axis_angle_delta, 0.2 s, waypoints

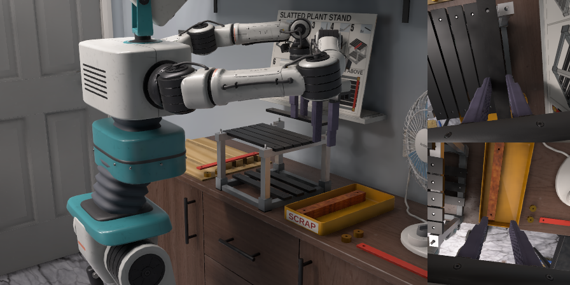R 466 -258 232, 0 1 -100, 7 -100 -1, 42. L 575 -19 245, 0 0 -100, 100 6 0, 29. Base. Camera -528 -1361 642, 49 83 -27, 86 -51 -2

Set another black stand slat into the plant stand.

right position: 0.0 0.0 0.0
left position: 0.0 0.3 -0.9; rotation: -0.24 -0.40 0.88 0.2; gripper: 0.0
base: 0.0 0.0 0.0
